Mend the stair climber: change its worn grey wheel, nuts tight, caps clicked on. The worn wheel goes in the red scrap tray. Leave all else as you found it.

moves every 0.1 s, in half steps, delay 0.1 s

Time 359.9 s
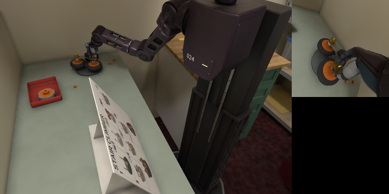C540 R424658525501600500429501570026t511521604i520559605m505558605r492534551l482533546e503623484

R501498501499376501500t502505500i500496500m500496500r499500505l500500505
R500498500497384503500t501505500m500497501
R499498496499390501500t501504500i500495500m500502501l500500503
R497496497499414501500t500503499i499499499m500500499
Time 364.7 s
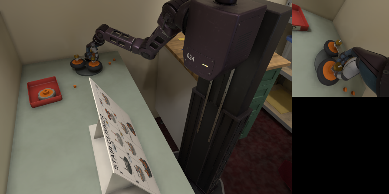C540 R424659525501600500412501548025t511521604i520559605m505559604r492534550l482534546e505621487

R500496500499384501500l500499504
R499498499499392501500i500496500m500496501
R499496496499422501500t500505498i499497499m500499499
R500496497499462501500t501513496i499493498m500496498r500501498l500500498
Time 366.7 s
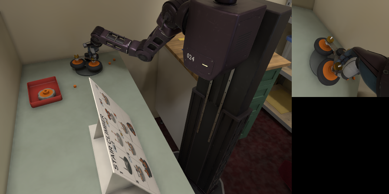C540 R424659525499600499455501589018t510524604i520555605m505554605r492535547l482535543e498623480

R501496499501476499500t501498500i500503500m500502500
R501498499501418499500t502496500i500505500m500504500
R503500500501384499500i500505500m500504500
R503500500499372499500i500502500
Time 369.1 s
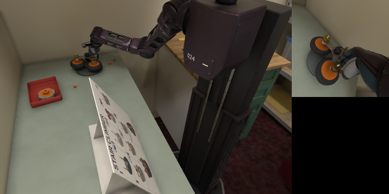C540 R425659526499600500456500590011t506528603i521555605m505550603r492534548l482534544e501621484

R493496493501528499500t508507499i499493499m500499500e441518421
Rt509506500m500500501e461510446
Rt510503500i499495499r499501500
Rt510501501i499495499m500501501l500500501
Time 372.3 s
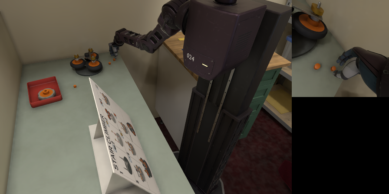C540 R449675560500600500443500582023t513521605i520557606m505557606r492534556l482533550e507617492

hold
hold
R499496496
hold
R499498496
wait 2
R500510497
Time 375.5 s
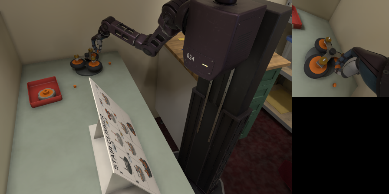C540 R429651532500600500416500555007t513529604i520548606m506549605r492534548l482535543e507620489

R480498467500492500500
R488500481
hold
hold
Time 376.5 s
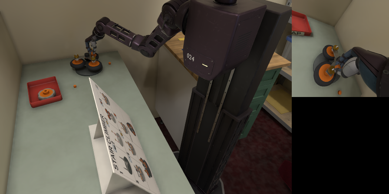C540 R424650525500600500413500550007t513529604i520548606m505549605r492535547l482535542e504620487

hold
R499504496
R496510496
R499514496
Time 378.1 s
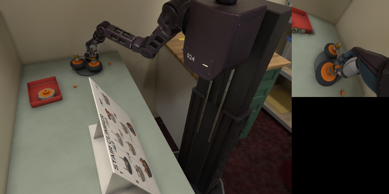C540 R424655525500600500413500550005t512529604i521546605m505548604r491536547l481535542e504622486

R499510499
R499504499
R499496499
R501492499
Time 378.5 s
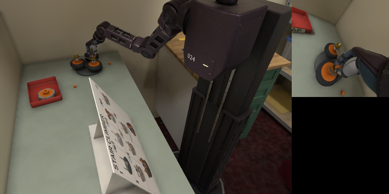C540 R424655525500600500413500550005t512529604i521546605m505548604r491536547l481535542e504621486

R501488499
hold
R499490499
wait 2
R500494497t503516494i497492497m499493497
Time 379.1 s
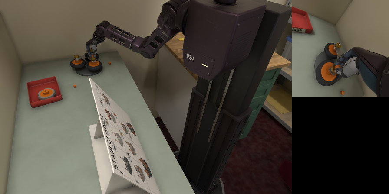C540 R424655525500600500413500550006t512529604i521546606m505548605r491536547l481535542e504622486

R500498497t501506498i499497499m500498499
Rt500499500i500501500m500501500
Rt500497500i501503500m501503500
R501494499t500496500i500505500m500505500
R501488499t500493500i500511499m500509500r500498502l500499503
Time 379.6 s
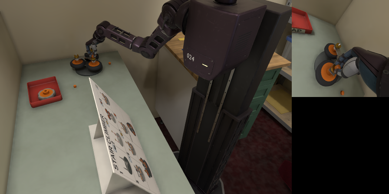C540 R424655525500600500413500550010t512526605i521548606m505550605r491536547l481535542e504622486

R503476500500504500500t501495500i499508500m500506500r501497503
R507466505500510500500t501498500m500503500r500499505l501499505
R523470525500518500500r500500504l501499502
R542486548500524500500r500500502l500500501
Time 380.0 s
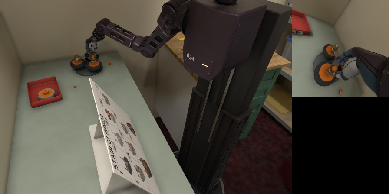C540 R424650526500600500415500552024t513521605i520557606m505557605r492534550l482534546e504621487

R558516569500526500500r500500502l500500501
R565546576499524499500
R561570572501520499500r500500502
R553586560501514499500r500500502l500500501
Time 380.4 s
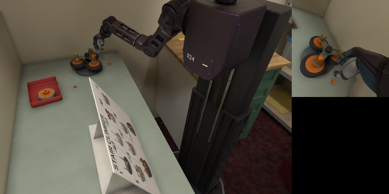C540 R434653538500600499425500566024t513521605i520558606m505557605r492534553l482533548e509621488

R538588541501510499500l500500501
R523576525
R509560510l501500501
R504542502
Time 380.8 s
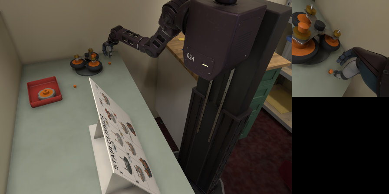C540 R442669548500600499430501571024t513521605i520558606m505557605r492534555l482533549e510621488

R501520499
Rl500499501
R500500497
hold
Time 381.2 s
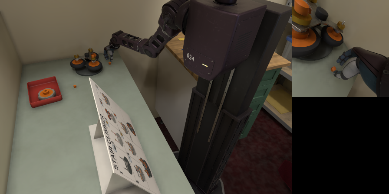C540 R443675549500600499430501571024t513521605i520558606m505557605r492534555l482533550e509621488

hold
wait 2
R499496496
hold
hold
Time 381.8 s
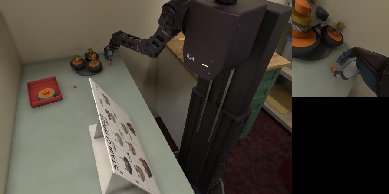C540 R443675548500600500430501571024t513521605i520558606m505557605r492534555l482532550e509622488

hold
R501512499
R503524497
R503526497
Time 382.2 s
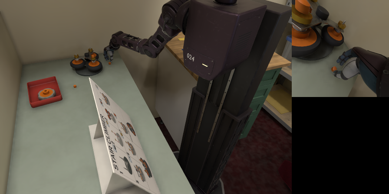C540 R443677549500600500430501571024t513521605i520558606m505557605r492534555l482532550e509622488

R500522497t500505500i500494500m500495500
R500514497
R500508497t500505500i500493499m500495500
Rt500505500i500493499m500495500
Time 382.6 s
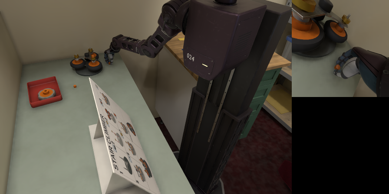C540 R443681548500600500430501571015t513525605i520552606m505553605r492534555l482532550e508621488

Rt500504500i500495500m500495500
Rt500501500i500498500m500497500
Rt500506498i499499499m500499499l500500499
R500494497t501511496i499497498m500497498r500500497l501500498
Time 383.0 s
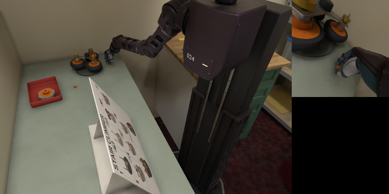C540 R443681548500600500430501571010t513527605i520548606m506550606r492534555l482532550e507621488

R500486497t501514495i499495498m499495497
R500474497t501512496m499494497l501500498
R500462497i499493498m499493497r500500498l501500498
R492444497500502500500r500500498
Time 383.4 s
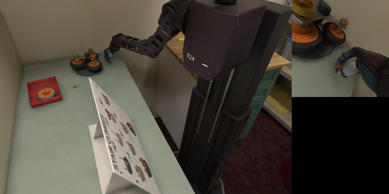C540 R443678549500600500430500571007t513530604i520548605m505550605r492534553l483532548e508621488

R482428498r500500498l500500498
R462412500500504500500
R443408501500504500500i498495498r500500498l500500498
R422412498500506500500
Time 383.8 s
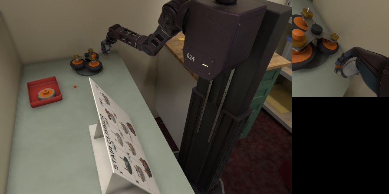C540 R438663549500600500431500573006t513530604i520547605m504550605r492534551l482533546e508620490

R414426498500506500500r500500498l500501498
R415446499500506500500
R425466498500506500500
R446488498r500501499l500501499
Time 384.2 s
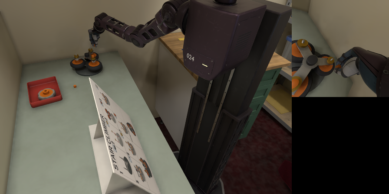C540 R421650549500600499434501575006t513530604i520548605m504550605r492534549l482533544e494610492

R469502499501502501500
R487506498
hold
Rt500511497r500501499l500501500
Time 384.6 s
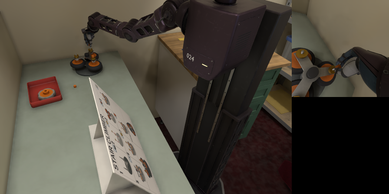C540 R415650550500600500436500577006t513530604i520548605m504550605r492534548l482534543e485603492

hold
hold
hold
hold
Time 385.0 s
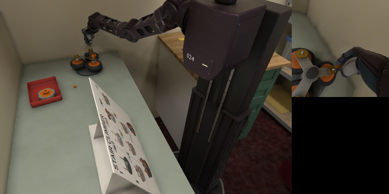C540 R415650550500600500436500576006t513530604i520548605m504550605r492535547l482535543e485603492

hold
R504498496
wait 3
R499504496
R497510494
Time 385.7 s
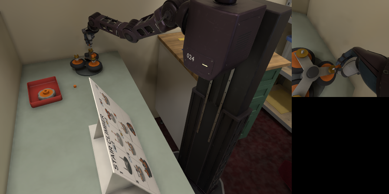C540 R415650549500600500436500576006t513530604i520548605m504550605r492535547l482535543e486603492

R499512493
R500510494
R502510496t499511496m501494498r499501500
R503508497
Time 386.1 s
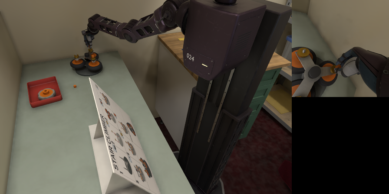C540 R415653549500600500436500576006t513530604i520548605m504550605r492535547l482535543e485603491

R503504497
hold
hold
R502504496t503514495i499494498m499492496
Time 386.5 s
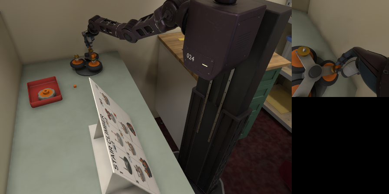C540 R415654549500600500436500576007t511530604i519547605m506551606r491536547l482535543e485603491

R502508496t503519492i498491496m499489494
R502512496t504519492
R503514497t503519492
R503514497
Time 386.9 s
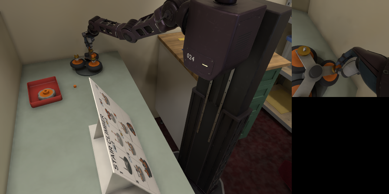C540 R415655549500600500436500576006t511530604i519547604m505550605r491536547l482535543e484603491

Rm500491496
R502502496i499492497
R502494496
R502492496
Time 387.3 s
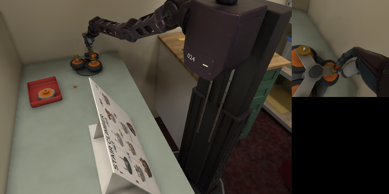C540 R415655549499600500436500576006t511530604i519546604m506549604r491536547l482535543e484603491

R502488496
hold
hold
R502494496t503515494i499494497m499492496
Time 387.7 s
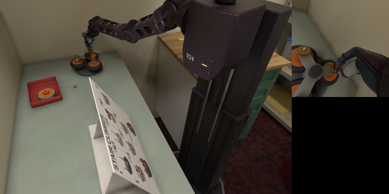C540 R415655549500600499436500577006t512530604i520547604m506550605r491536547l482535543e485604491

R502498496t501505498i499498499m500497499
Rt500499500i500501500m500501500
Rt500497500i500503500m500504500
R502494496t500496500i500505500m500505500
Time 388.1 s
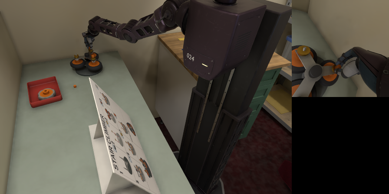C540 R415655549500600500436500576009t512528604i520548605m506551605r491536547l482535543e484603491

R502488496t501494500i500509500m500507500r500498502l501498502
R503474494i500507501m500504500r501497503l500499502
R500464489r500499505l500499505
R496462463500494500500r500500503l500500503
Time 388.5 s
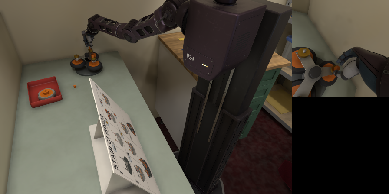C540 R415652549500600500436500576022t512522604i520556605m506558605r492534550l482534545e485604491

R489470432500488500500r500500502
R483490402500482500500r500500502l500500501
R478510382499478499500
R475528373499476499500r500500502l500500501
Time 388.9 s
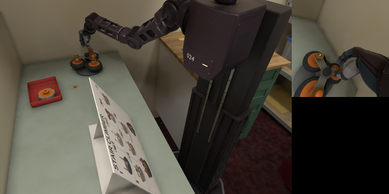C540 R412647534500600500429499570023t513521604i520557605m506558605r492534553l482534548e488610488

R475538376500474500500r500500502l500500501
R475546379499470501500
R478552382497468500500
R478560384497464500500l501499501
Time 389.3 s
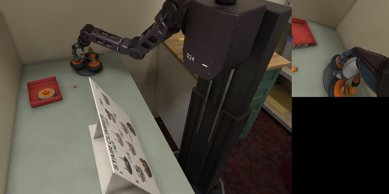C540 R407655510500600500417500556023t513521604i520557605m506558605r492534555l481534549e491619479

R480564393500462500500
R484566412500462500500
R488562434499466501500
R493550460499470501500
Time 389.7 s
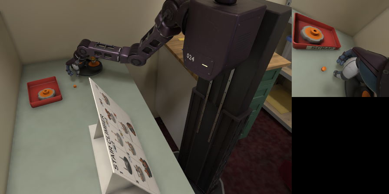C540 R403668491501600500406500533023t513521604i520557605m506558605r492534555l482533550e491624472

R498536480499478501500
R500518494500488500500
R503508497
hold
